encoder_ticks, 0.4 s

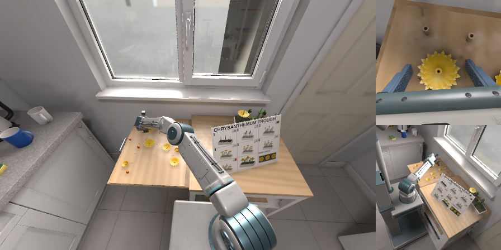R joints -29 83 39 44 -80 42 65, 696 501 0, 55 15 -82, 26 -96 1, 98. Torso joints 533. Base. Head 3 46. Camera 5 154 766, 70 3 -72, 5 -100 0
1718,2997,2496,2548,1134,2531,2790,98,533,0,0,2048,2080,2568

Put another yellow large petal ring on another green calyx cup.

1716,3003,2493,2543,1134,2528,2790,98,533,0,0,2048,2080,2568
